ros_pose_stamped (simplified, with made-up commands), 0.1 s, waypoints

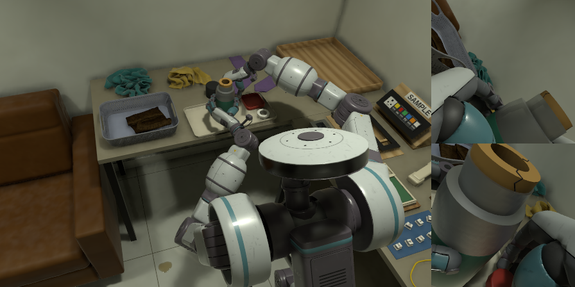R 922 -78 869, 0 0 -100, 58 81 0, 36, tips 21 29 153, 30 86 155, 6 86 154. L 845 -19 919, 92 -40 0, -40 -92 -2, 78, tips 26 -10 154, 31 -109 155, 6 -108 154. Base. Camera -271 370 1890, 65 -20 -73, -28 -96 2
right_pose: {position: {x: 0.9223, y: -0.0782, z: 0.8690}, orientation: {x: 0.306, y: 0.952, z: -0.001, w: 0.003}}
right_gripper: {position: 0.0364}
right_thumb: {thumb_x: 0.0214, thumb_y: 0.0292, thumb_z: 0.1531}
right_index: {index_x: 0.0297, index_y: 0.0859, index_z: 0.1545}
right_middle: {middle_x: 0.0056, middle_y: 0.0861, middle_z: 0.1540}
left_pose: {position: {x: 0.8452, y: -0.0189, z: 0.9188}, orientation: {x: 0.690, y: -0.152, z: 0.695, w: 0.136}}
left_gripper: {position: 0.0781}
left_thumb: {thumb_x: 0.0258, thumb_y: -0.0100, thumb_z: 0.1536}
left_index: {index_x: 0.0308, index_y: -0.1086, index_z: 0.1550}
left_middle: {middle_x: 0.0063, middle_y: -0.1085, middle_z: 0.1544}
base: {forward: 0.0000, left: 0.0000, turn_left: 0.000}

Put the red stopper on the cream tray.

right_pose: {position: {x: 0.9233, y: -0.0793, z: 0.8614}, orientation: {x: 0.299, y: 0.954, z: -0.001, w: 0.003}}
right_gripper: {position: 0.0215}
right_thumb: {thumb_x: 0.0227, thumb_y: 0.0475, thumb_z: 0.1490}
right_index: {index_x: 0.0290, index_y: 0.0746, index_z: 0.1516}
right_middle: {middle_x: 0.0063, middle_y: 0.0810, middle_z: 0.1522}
left_pose: {position: {x: 0.8466, y: -0.0194, z: 0.9115}, orientation: {x: 0.695, y: -0.145, z: 0.689, w: 0.144}}
left_gripper: {position: 0.0640}
left_thumb: {thumb_x: 0.0256, thumb_y: -0.0600, thumb_z: 0.1427}
left_index: {index_x: 0.0293, index_y: -0.0763, index_z: 0.1514}
left_middle: {middle_x: 0.0058, middle_y: -0.0900, middle_z: 0.1515}
base: {forward: -0.0001, left: -0.0003, turn_left: 0.001}
